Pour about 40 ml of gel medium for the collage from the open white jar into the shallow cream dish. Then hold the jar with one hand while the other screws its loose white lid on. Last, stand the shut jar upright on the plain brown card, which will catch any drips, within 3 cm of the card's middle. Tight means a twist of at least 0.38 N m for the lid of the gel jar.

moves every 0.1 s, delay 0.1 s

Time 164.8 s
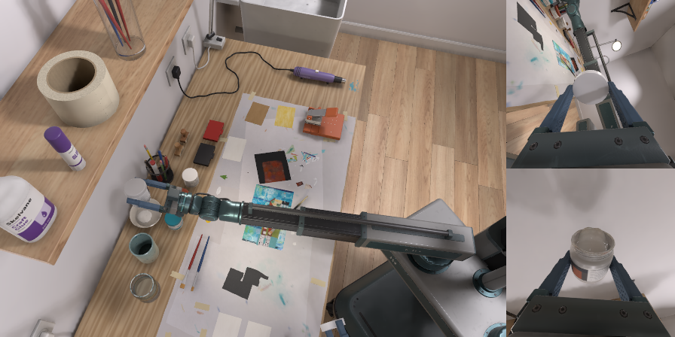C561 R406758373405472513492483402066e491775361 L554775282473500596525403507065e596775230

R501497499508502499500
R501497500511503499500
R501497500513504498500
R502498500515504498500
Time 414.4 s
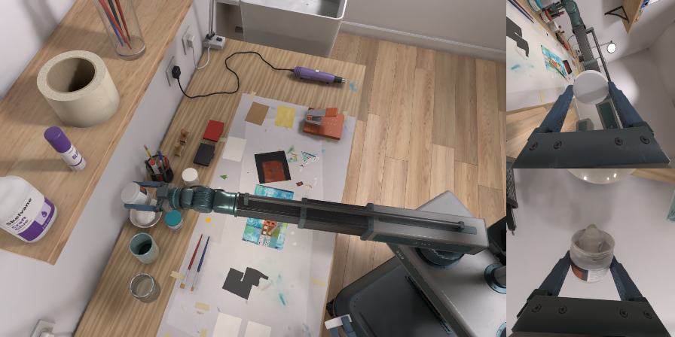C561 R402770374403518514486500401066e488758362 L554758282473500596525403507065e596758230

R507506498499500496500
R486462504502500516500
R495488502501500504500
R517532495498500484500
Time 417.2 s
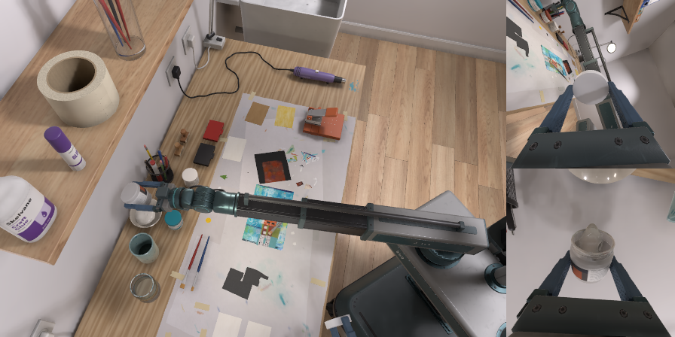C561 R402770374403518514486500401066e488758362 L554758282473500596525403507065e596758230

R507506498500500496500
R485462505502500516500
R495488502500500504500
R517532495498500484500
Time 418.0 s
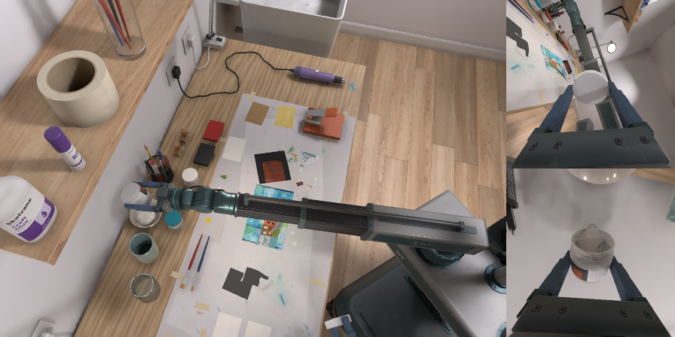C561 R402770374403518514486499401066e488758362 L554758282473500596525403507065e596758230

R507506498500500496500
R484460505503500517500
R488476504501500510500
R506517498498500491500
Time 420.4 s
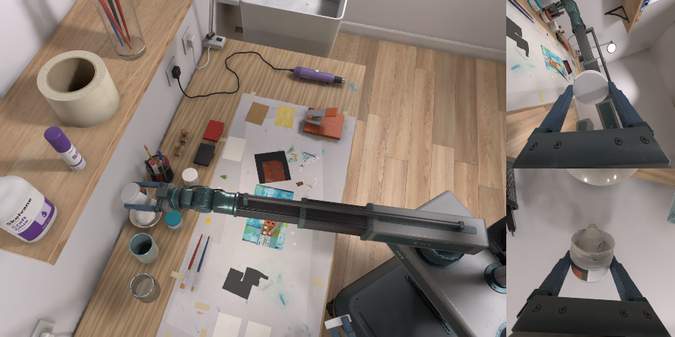C561 R404775373404526514486500401066e490758361 L554758282473500596525403507065e596758230

R486462504502500516500
R495488502501500504500
R517532495498500484500
R507506498499500496500
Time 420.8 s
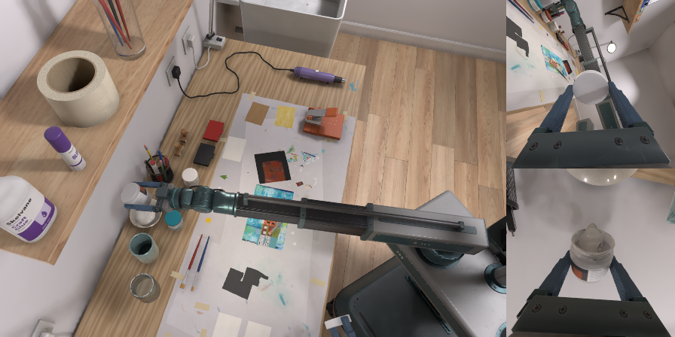C561 R404775373404526514486500401066e490758361 L554758282473500596525403507065e596758230

R486462504502500516500
R495488502501500504500
R517532495498499484500
R507506498499500496500
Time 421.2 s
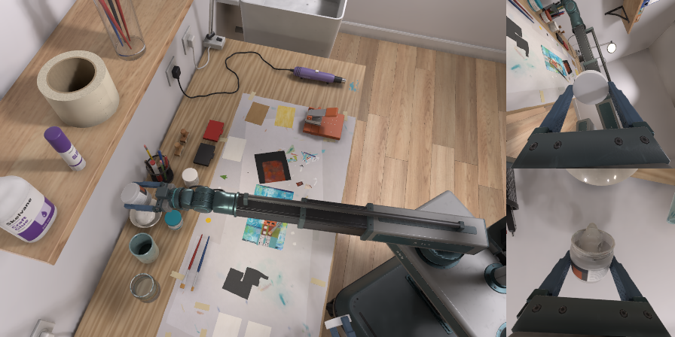C561 R404775373404526513486500401066e490758361 L554758282473500596525403507065e596758230

R486462504502500516500
R495488501501500504500
R517532496498500484500
R507506498499500496500
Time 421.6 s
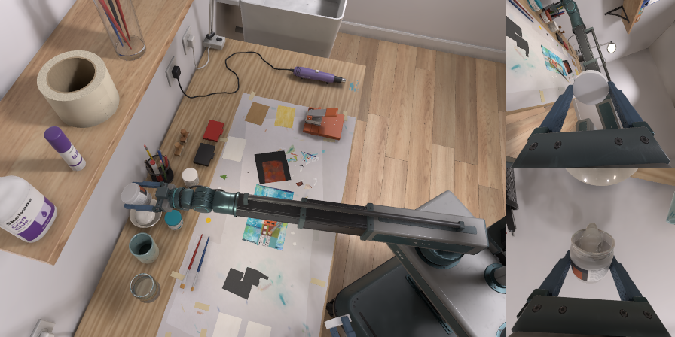C561 R404775373404526514486500401066e490758361 L554758282473500596525403507065e596758230

R486462504502500516500
R495488502501500504500
R516532496498500484500
R507506498499500496500
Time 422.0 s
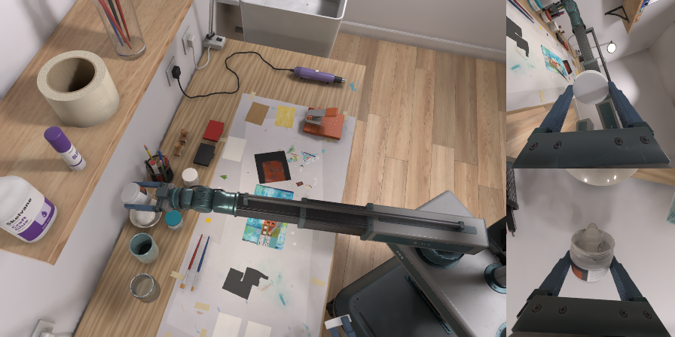C561 R404775373404526514486500401066e490758361 L554758282473500596525403507065e596758230

R486462504502500516500
R496488501501500505500
R517532495498500484500
R507506498500500496500
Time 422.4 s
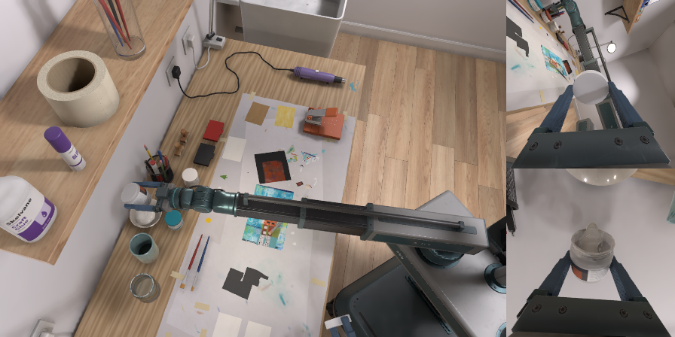C561 R404775373404526514486500401066e490758361 L554758282473500596525403507065e596758230

R485462505502500516500
R495488502500500504500
R517532495498500484500
R508506497500500496500
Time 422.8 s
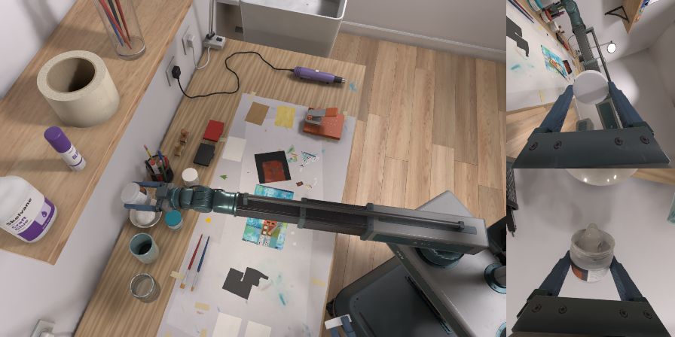C561 R404775373404526514486500401066e490758361 L554758282473500596525403507065e596758230

R486462504502500516500
R495488502500500504500
R516532496498500484500
R507506498500500496500
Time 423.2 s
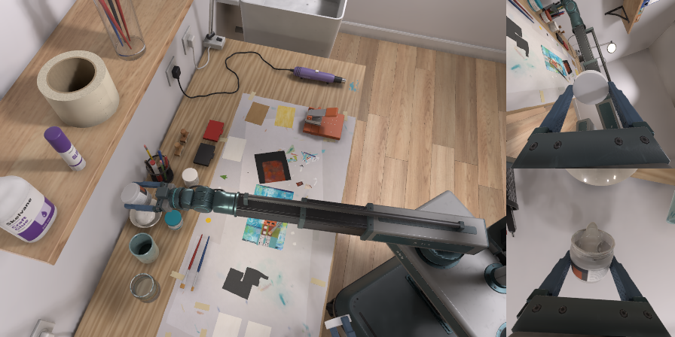C561 R404775373404526514486500401066e490758361 L554758282473500596525403507065e596758230

R486462504502500516500
R495488502500500505500
R516532496498500484500
R507506498500500496500
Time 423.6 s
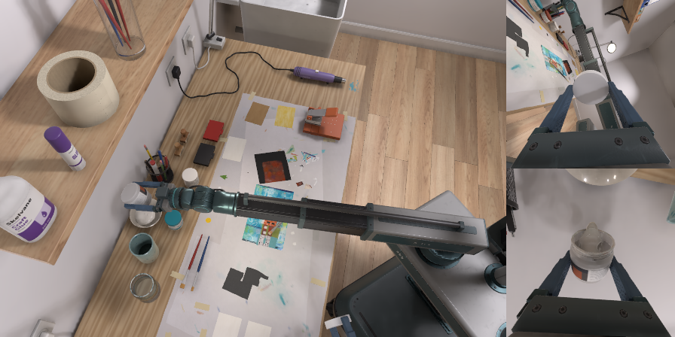C561 R404775373404526514486500401066e490758361 L554758282473500596525403507065e596758230

R486462504502500516500
R496488501500500504500
R517532495498500484500
R507506498500500496500
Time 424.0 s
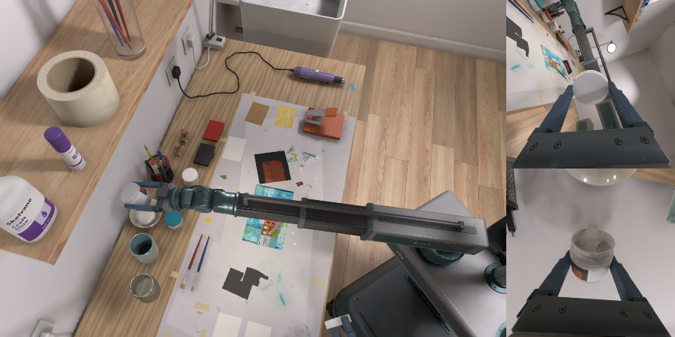C561 R404775373404526514486500401066e490758361 L554758282473500596525403507065e596758230

R485462505502500516500
R495488502500500504500
R517532495498500484500
R508506498500500496500
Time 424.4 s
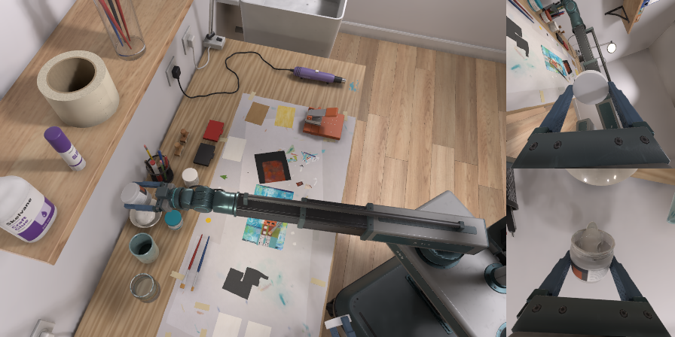C561 R404775373404526514486500401066e490758361 L554758282473500596525403507065e596758230

R486462504502500516500
R495488502500500505500
R516532495498500484500
R507506498500500496500
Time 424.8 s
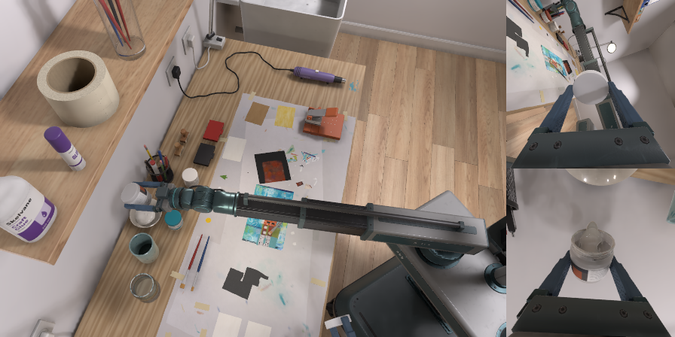C561 R404775373404526514486500401066e490758361 L554758282473500596525403507065e596758230

R484460505503500517500
R488476504501500510500
R506517498498500491500
R512525496498500487500
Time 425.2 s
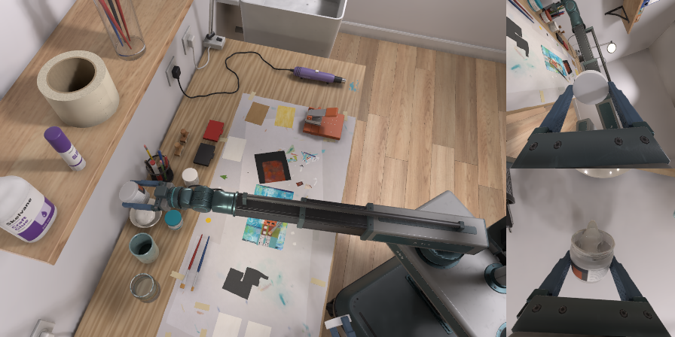C561 R402772374403521514486500401066e488758362 L554758282473500596525403507065e596758230

R506511498
hold
R501498500
hold
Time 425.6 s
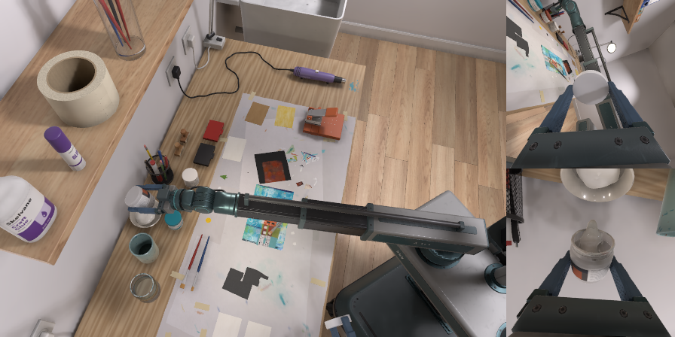C561 R403775373404526514486500401066e489758361 L554758282473500596525403507065e596758230

hold
hold
hold
hold
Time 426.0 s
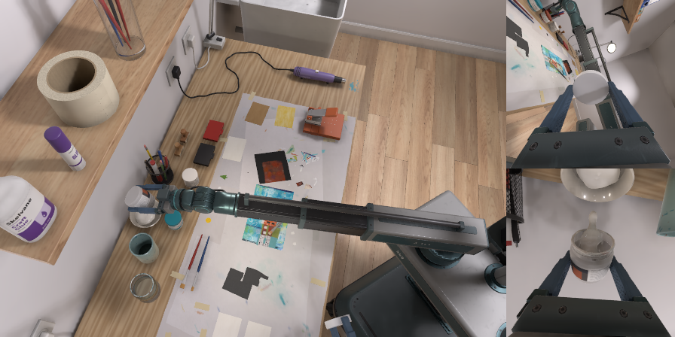C561 R403775373404526514486500401066e489758361 L554758282473500596525403507065e596758230

hold
hold
hold
hold
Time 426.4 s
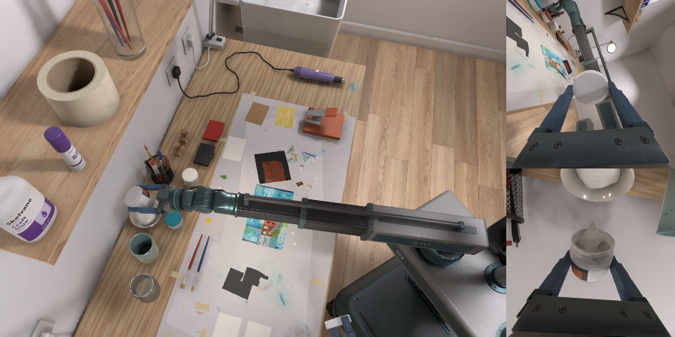C561 R403775373404526514486500401066e489758361 L554758282473500596525403507065e596758230

hold
hold
hold
R493474502502500511500
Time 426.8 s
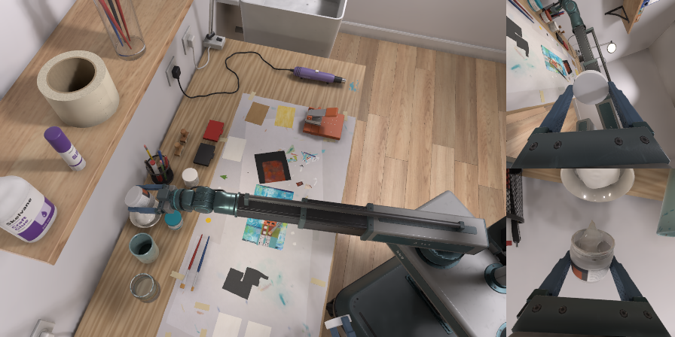C561 R403775373404526514486500401066e489758361 L554758282473500596525403507065e596758230

R489459503503500518500
R505498499500500500500
R522539494497500481500
R508509498499500495500
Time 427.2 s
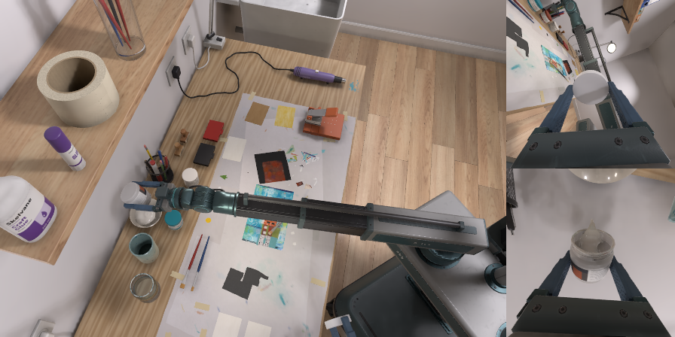C561 R404775373404526514486500401066e490758361 L554758282473500596525403507065e596758230

R485463504502500516500
R495488502501500504500
R517532495498500484500
R508506498499500496500
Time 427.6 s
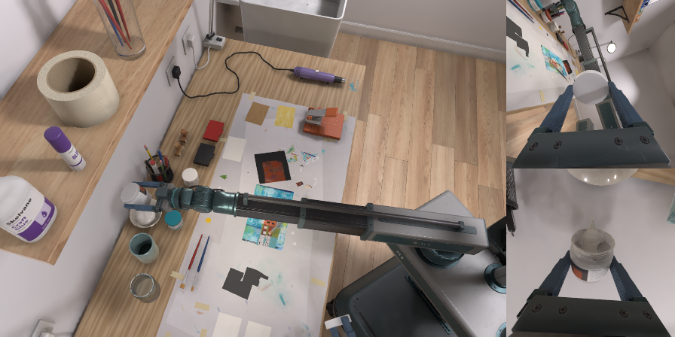C561 R404775373404526514486500401066e490758361 L554758282473500596525403507065e596758230

R486462504502500516500
R495488502501500504500
R516532495498500484500
R507506498499500496500
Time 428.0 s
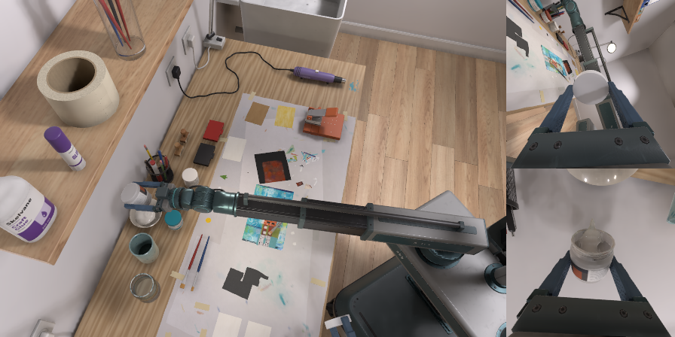C561 R404775373404526514486500401066e490758361 L554758282473500596525403507065e596758230

R486462504502500516500
R495488502501500504500
R517532495498500484500
R507506498499500496500
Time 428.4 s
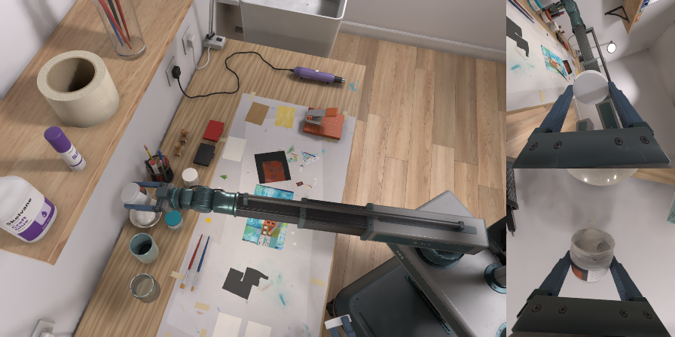C561 R404775373404526514486500401066e490758361 L554758282473500596525403507065e596758230

R486462504502500516500
R495488502501500504500
R517532495498500484500
R507506498499500496500
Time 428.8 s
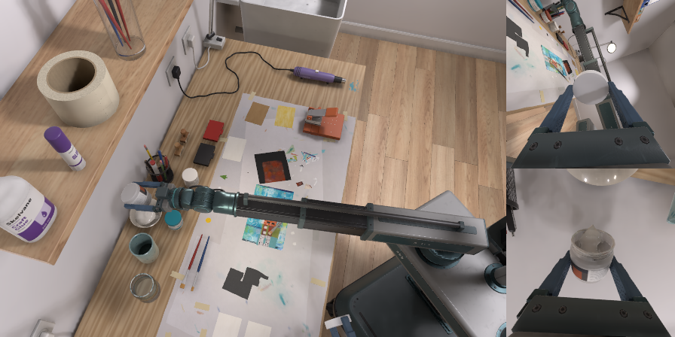C561 R404775373404526514486500401066e490758361 L554758282473500596525403507065e596758230

R486462504502500516500
R495488502501500504500
R517532495498499484500
R507506498499500496500
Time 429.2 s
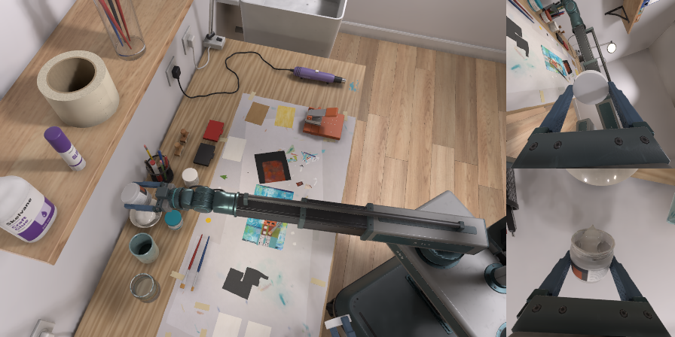C561 R404775373404526513486500401066e490758361 L554758282473500596525403507065e596758230

R486462504502500516500
R495488501501500504500
R517532496498500484500
R507506498499500496500
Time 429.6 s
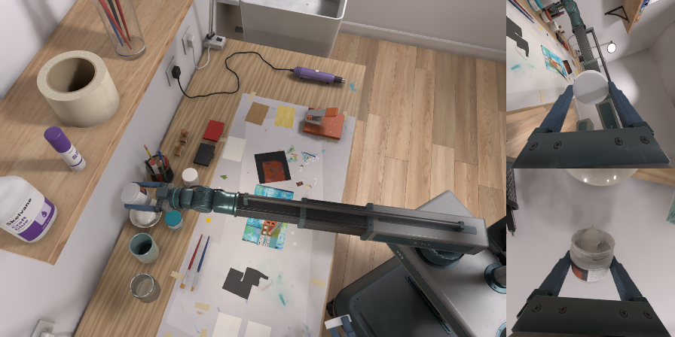C561 R404775373404526514486500401066e490758361 L554758282473500596525403507065e596758230

R485462504502500516500
R495488502501500505500
R517532495498500484500
R508506498499500496500
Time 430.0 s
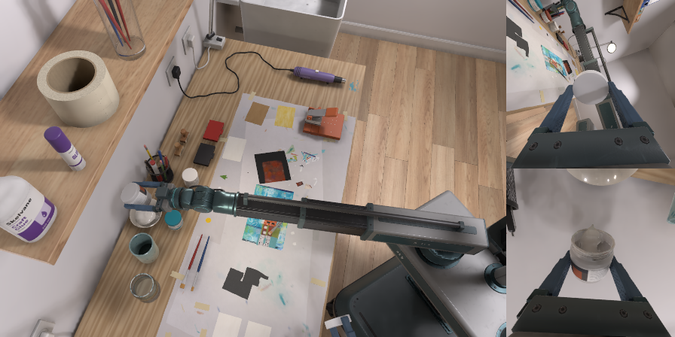C561 R404775373404526513486500401066e490758361 L554758282473500596525403507065e596758230

R486462504502500516500
R495488502501500504500
R516532495498500484500
R507506498500500496500
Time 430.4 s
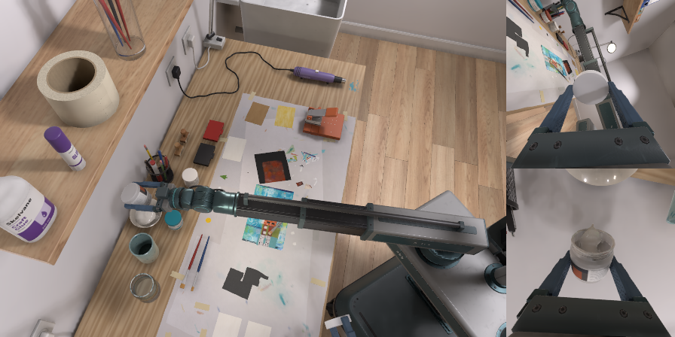C561 R404775373404526514486500401066e490758361 L554758282473500596525403507065e596758230

R486462504502500516500
R495488502500500505500
R516532496498500484500
R507506498500500496500
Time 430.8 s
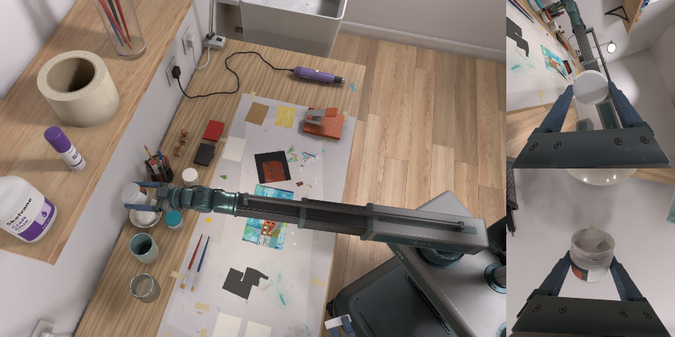C561 R404775373404526513486500401066e490758361 L554758282473500596525403507065e596758230

R486462504502500516500
R496488501500500504500
R517532495498500484500
R507506498500500496500
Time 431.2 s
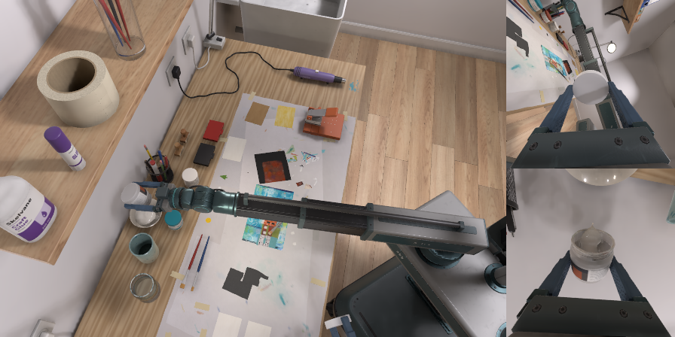C561 R404775373404526514486500401066e490758361 L554758282473500596525403507065e596758230

R485462505502500516500
R495488502500500504500
R517532495498500484500
R507506498500500496500
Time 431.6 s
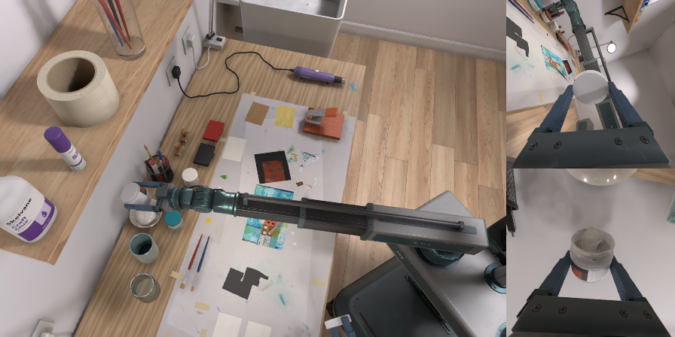C561 R404775373404526514486500401066e490758361 L554758282473500596525403507065e596758230

R486462504502500516500
R495488502500500505500
R517532495498500484500
R507506498500500496500
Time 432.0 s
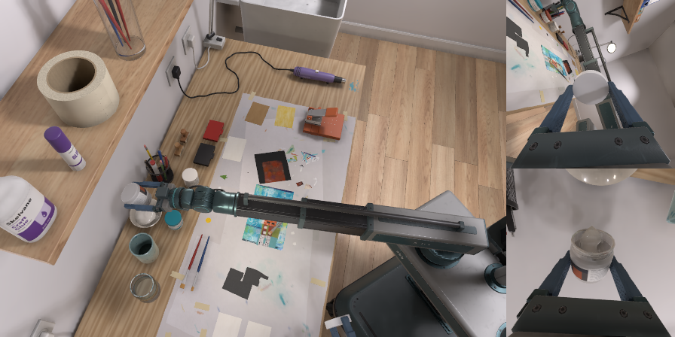C561 R404775373404526513486500401066e490758361 L554758282473500596525403507065e596758230

R486462504502500516500
R495488502500500504500
R516532496498500484500
R507506498500500496500
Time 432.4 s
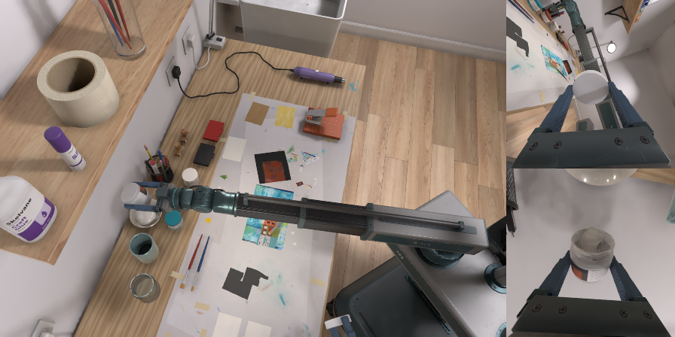C561 R404775373404526514486500401066e490758361 L554758282473500596525403507065e596758230

R485460504503500517500
R488476503501500510500
R506517499498500491500
R512525497498500487500
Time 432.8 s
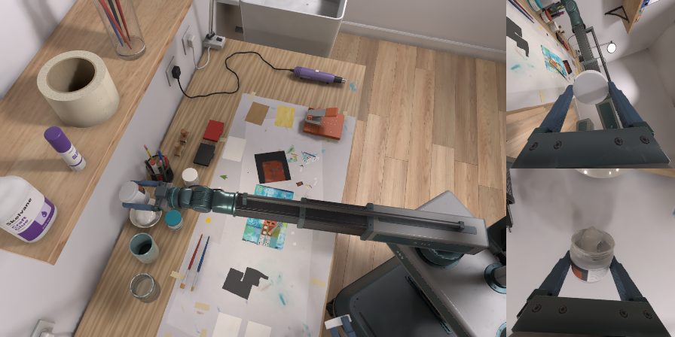C561 R402772374403521514486500401066e488758362 L554758282473500596525403507065e596758230

hold
hold
hold
hold
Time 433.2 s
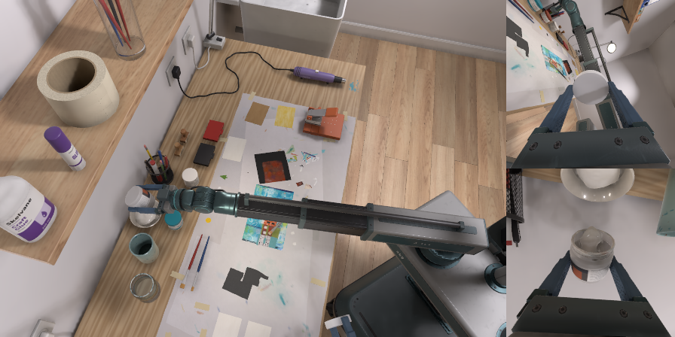C561 R403775373404526514486500401066e489758361 L554758282473500596525403507065e596758230

hold
hold
R493474502502500511500
R489460503503500518500
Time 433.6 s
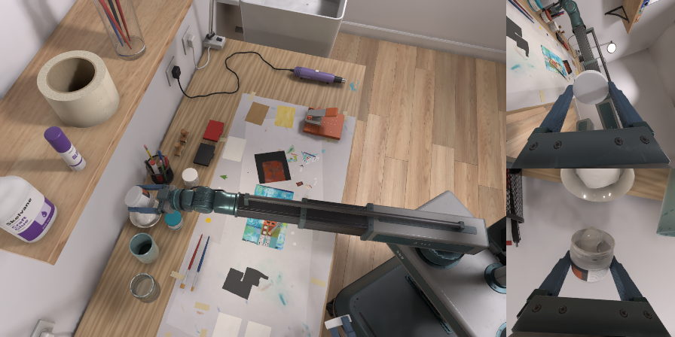C561 R402772374403521514486500401066e488758361 L554758282473500596525403507065e596758230

R505498499500500500500
R522539494497500481500
R508509498499500495500
R485463504502500516500
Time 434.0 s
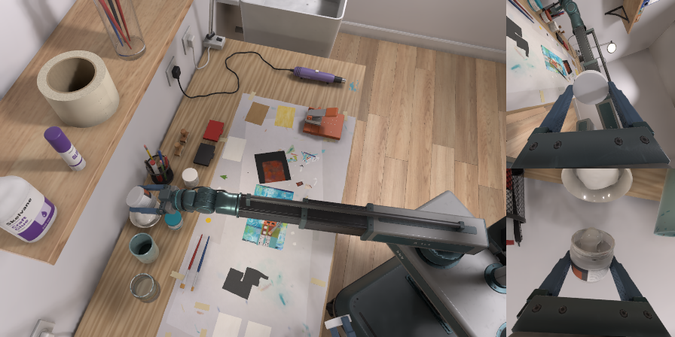C561 R405774373404525514486500401066e490758361 L555758282473500596525403507065e596758230

R495488502501500504500
R517532495498500484500
R508506498499500496500
R486462504502500516500
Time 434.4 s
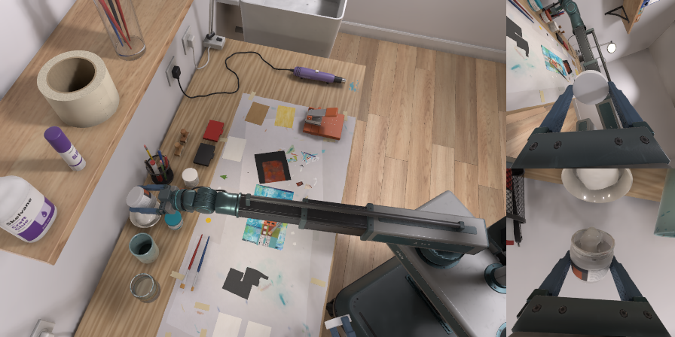C561 R405774373404525514486500401066e490758361 L555758282473500596525403507065e596758230

R495488502501500504500
R516532495498500484500
R507506498499500496500
R486462504502500516500
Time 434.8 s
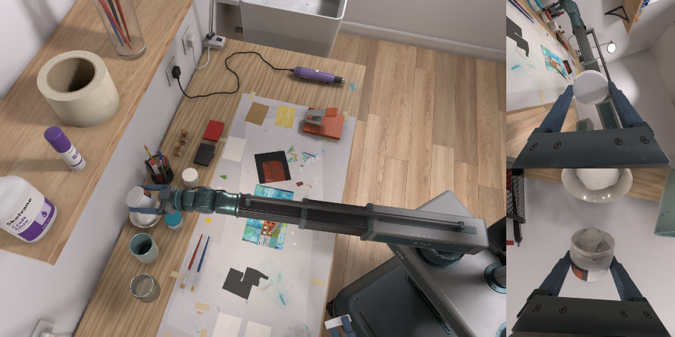C561 R404774373404525514486500401066e490758361 L555758282473500596525403507065e596758230

R495488502501500504500
R517532495498500484500
R507506498499500496500
R486462504502500516500
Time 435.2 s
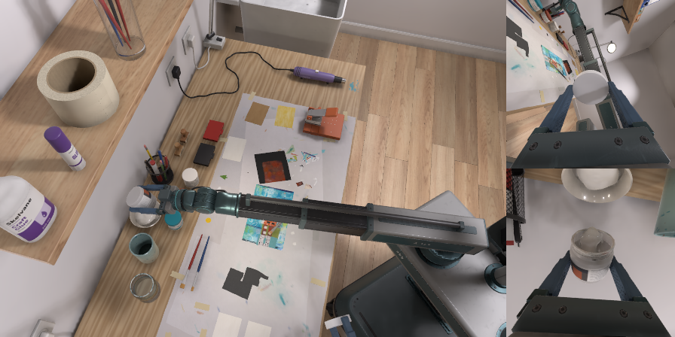C561 R405774373404525514486500401066e490758361 L555758282473500596525403507065e596758230

R495488502501500504500
R517532495498500484500
R507506498499500496500
R486462504502500516500
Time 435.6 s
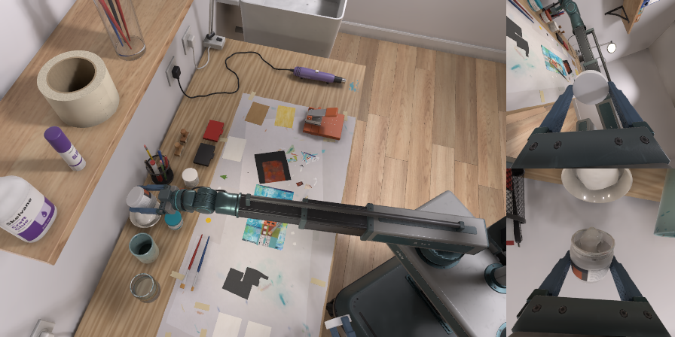C561 R405774373404525514486500401066e490758361 L555758282473500596525403507065e596758230

R495488502501500504500
R517532495498500484500
R507506498499500496500
R486462504502500516500
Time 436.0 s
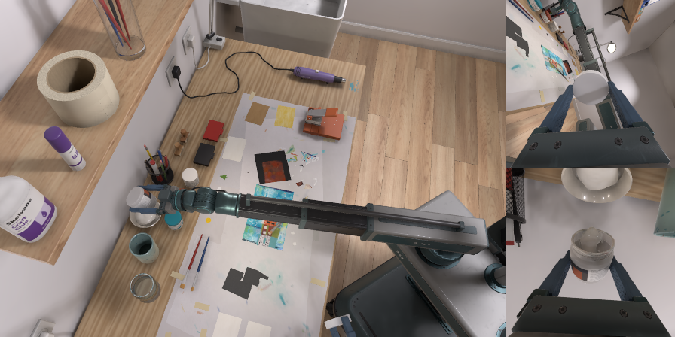C561 R405774373404525514486500401066e490758361 L555758282473500596525403507065e596758230

R495488502501500505500
R517532495498499484500
R507506498499500496500
R486462504502500516500
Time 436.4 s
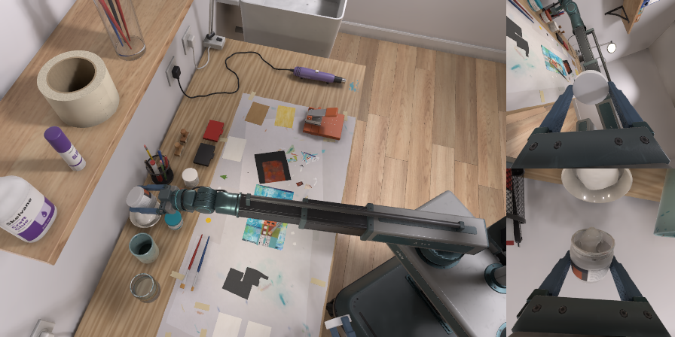C561 R405774373404525513486500401066e490758361 L555758282473500596525403507065e596758230

R495488501501500504500
R516532496498500484500
R507506498499500496500
R486462504502500516500
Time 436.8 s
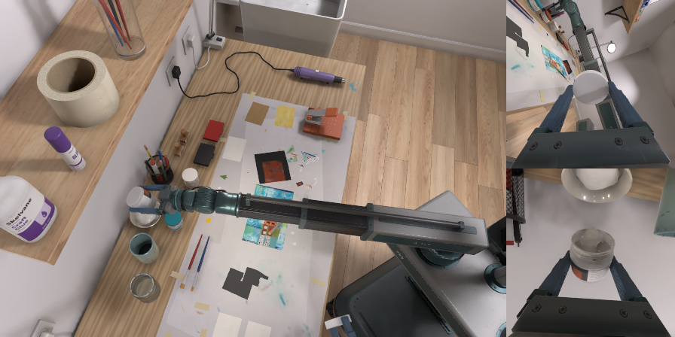C561 R404774373404525513486500401066e490758361 L555758282473500596525403507065e596758230

R495488502501500504500
R516532496498500484500
R507506498499500496500
R486462504502500516500
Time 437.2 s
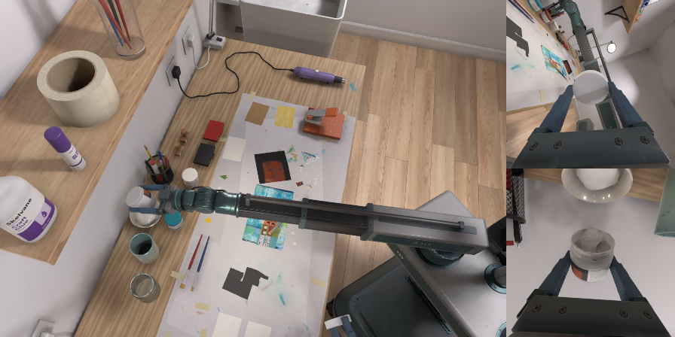C561 R404774373404525513486500401066e490758361 L555758282473500596525403507065e596758230

R496488502501500505500
R517532495498500484500
R507506498500500496500
R485462504502500516500
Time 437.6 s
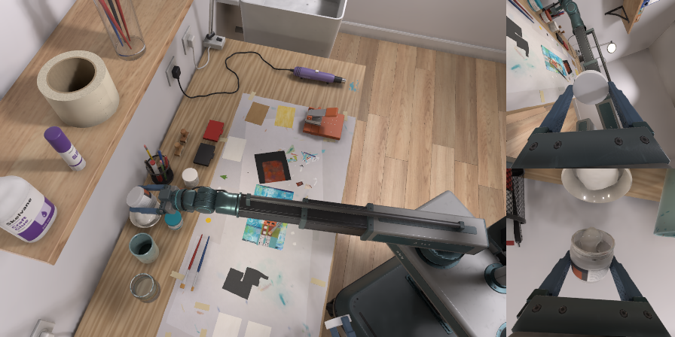C561 R405774373404525514486500401066e490758361 L555758282473500596525403507065e596758230

R495488502501500505500
R517532495498500484500
R508506498499500496500
R486462504502500516500
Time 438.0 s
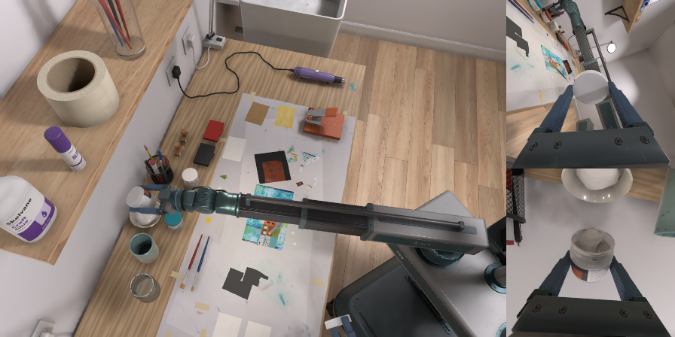C561 R405774373404525514486500401066e490758361 L555758282473500596525403507065e596758230

R495488502501500504500
R516532495498500484500
R507506498499500496500
R486462504502500516500
